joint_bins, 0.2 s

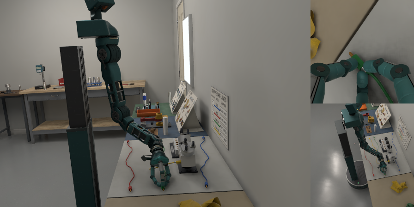R joints 38 2 63 -98 -51 -66, 293 -367 17, 1 -64 -77, -2 77 -64, 10, tips 0 -17 152, 10 6 150, -10 6 150. Torso joints 798. Base. Camera 158 -1512 646, 10 97 -20, 99 -12 -6

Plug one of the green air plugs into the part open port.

128 128 128 128 128 128 0 128 128 128 128 128 128 128 128 128 128 128 128 128
